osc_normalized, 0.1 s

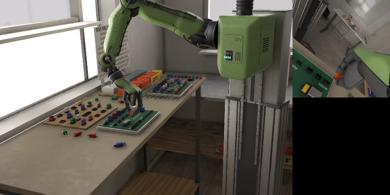R 415 -284 91, 16 10 -98, -31 95 4, 8, tips 15 35 124, 24 59 125, 6 57 125, -10 43 56. Base. Camera 1311 617 545, -70 -65 -30, -67 74 -4

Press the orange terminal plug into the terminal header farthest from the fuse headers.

[0.004, 0.000, 0.002, 0.000, 0.000, 0.000, 1.00, 0.000, 0.000, 0.000, 0.000, 0.000, 0.000, 0.000, 0.000, 0.000, 0.000, 0.000, 0.000, 0.000, 0.000, 0.000]
